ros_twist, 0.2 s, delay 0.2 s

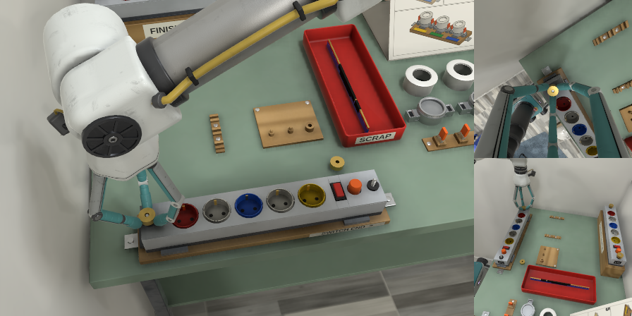R 475 185 72, 0 0 -100, 40 -92 0, 19, tips 0 -16 198, 13 8 199, -14 8 199. Camera 125 138 645, 58 -14 -80, -27 -96 -2

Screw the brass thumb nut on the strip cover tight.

twist: {linear: {x: 0.000, y: 0.000, z: 0.000}, angular: {x: 0.00, y: 0.00, z: 0.00}}
gripper: {position: 0.022}
thumb: {thumb_x: 0.000, thumb_y: -0.009, thumb_z: 0.000}
index: {index_x: 0.006, index_y: 0.000, index_z: 0.000}
middle: {middle_x: -0.008, middle_y: 0.011, middle_z: 0.001}
